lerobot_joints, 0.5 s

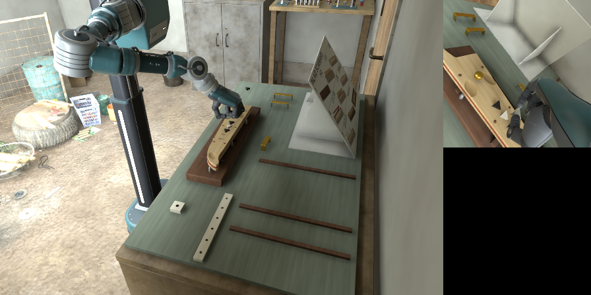R joints 101 75 -121 122 59 -39 38, 471 -224 105, -1 1 -100, 91 40 -1, 5, tips 18 32 106, 19 61 108, 7 44 68, -10 41 61, -21 40 55. Torso joints 798. Base. Camera 810 -1137 700, -31 75 -59, 94 35 -4
{"j1.pos": 101.0, "j2.pos": 74.7, "j3.pos": -121.2, "j4.pos": 122.1, "j5.pos": 59.1, "j6.pos": -39.0, "j7.pos": 37.7, "grip.pos": 5, "thumb_x.pos": 18.2, "thumb_y.pos": 32.3, "thumb_z.pos": 105.9, "index_x.pos": 18.6, "index_y.pos": 60.8, "index_z.pos": 107.8, "middle_x.pos": 6.7, "middle_y.pos": 43.6, "middle_z.pos": 68.4, "ring_x.pos": -10.0, "ring_y.pos": 40.6, "ring_z.pos": 61.3, "little_x.pos": -21.5, "little_y.pos": 40.4, "little_z.pos": 55.2, "t1.pos": 798.0, "forward.pos": 0.0, "left.pos": 0.0, "turn_left.pos": 0.0}

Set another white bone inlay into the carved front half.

{"j1.pos": 99.2, "j2.pos": 78.7, "j3.pos": -123.6, "j4.pos": 115.3, "j5.pos": 70.9, "j6.pos": -31.3, "j7.pos": 16.1, "grip.pos": 2, "thumb_x.pos": 18.2, "thumb_y.pos": 33.7, "thumb_z.pos": 105.0, "index_x.pos": 19.0, "index_y.pos": 57.9, "index_z.pos": 106.7, "middle_x.pos": 6.6, "middle_y.pos": 43.6, "middle_z.pos": 69.1, "ring_x.pos": -10.1, "ring_y.pos": 40.8, "ring_z.pos": 61.7, "little_x.pos": -21.4, "little_y.pos": 40.1, "little_z.pos": 55.4, "t1.pos": 798.0, "forward.pos": 0.0, "left.pos": -0.2, "turn_left.pos": 0.0}
